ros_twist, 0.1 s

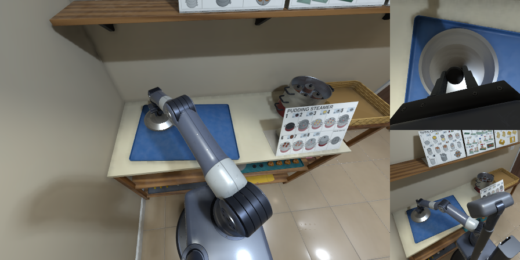R 713 325 845, 27 11 -96, 39 -92 0, 38. Base. Head -6 54. Camera 14 147 1592, 58 -6 -81, -10 -99 0

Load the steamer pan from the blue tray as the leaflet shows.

twist: {linear: {x: -0.002, y: -0.002, z: 0.024}, angular: {x: 0.00, y: 0.00, z: 0.00}}
gripper: {position: 0.000}
cmd_vel: {linear: {x: 0.000, y: 0.000}, angular: {z: 0.00}}
head: {pan: 0.00, tilt: 0.00}
